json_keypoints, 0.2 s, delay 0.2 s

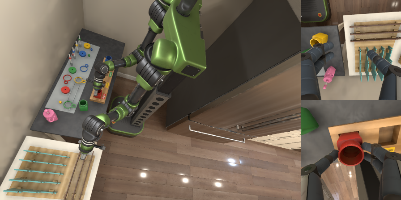R 352 126 945, 0 -3 -100, -4 -100 3, 46, tips 0 -33 145, 12 30 147, -12 31 147. L 277 563 1121, 0 0 -100, 14 99 0, 70, tips 0 44 146, 12 -43 147, -12 -43 147. Base. Camera 213 655 2012, -24 -46 -85, -94 -13 33
{"right": {"points": [352.4, 129.0, 1065.2, 353.1, 158.6, 944.3, 350.7, 92.7, 946.2], "thumb": [0.0, -32.7, 145.2], "index": [11.5, 30.0, 146.7], "middle": [-11.5, 30.7, 146.5]}, "left": {"points": [277.3, 562.6, 1241.0, 283.3, 607.2, 1121.1, 270.9, 518.3, 1121.0], "thumb": [0.0, 43.9, 145.7], "index": [11.5, -42.9, 146.6], "middle": [-11.5, -42.9, 146.6]}, "base": [0.0, 0.0, 0.000]}

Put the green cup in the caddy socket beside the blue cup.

{"right": {"points": [363.7, 148.8, 1107.5, 364.6, 183.4, 986.4, 361.9, 107.4, 988.6], "thumb": [0.0, -36.7, 145.2], "index": [11.5, 35.6, 146.7], "middle": [-11.5, 36.2, 146.5]}, "left": {"points": [277.1, 562.5, 1241.2, 283.1, 607.3, 1121.2, 270.7, 518.1, 1121.1], "thumb": [0.0, 44.1, 145.9], "index": [11.5, -43.3, 146.6], "middle": [-11.5, -43.3, 146.6]}, "base": [-0.1, 0.1, 0.000]}
